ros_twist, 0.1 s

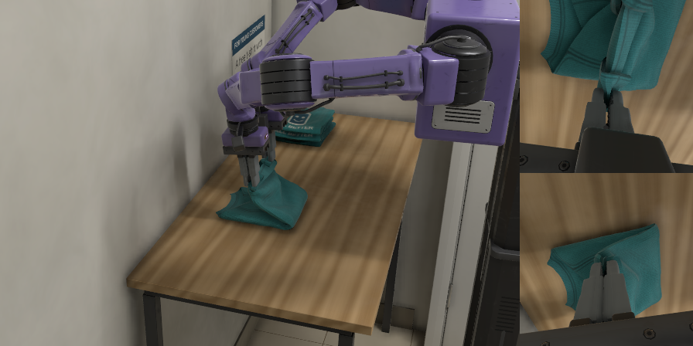R 464 -72 115, -12 6 -99, -99 8 12, 5. L 475 60 113, -13 -4 -99, -99 7 13, 8. Base. Camera 144 1451 842, 20 -87 -45, -97 -22 1

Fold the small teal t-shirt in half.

right_twist: {linear: {x: 0.071, y: -0.004, z: -0.061}, angular: {x: -0.03, y: 0.05, z: 0.01}}
right_gripper: {position: 0.000}
left_twist: {linear: {x: 0.069, y: -0.005, z: -0.062}, angular: {x: 0.05, y: 0.03, z: 0.02}}
left_gripper: {position: 0.008}
cmd_vel: {linear: {x: 0.000, y: 0.000}, angular: {z: 0.00}}
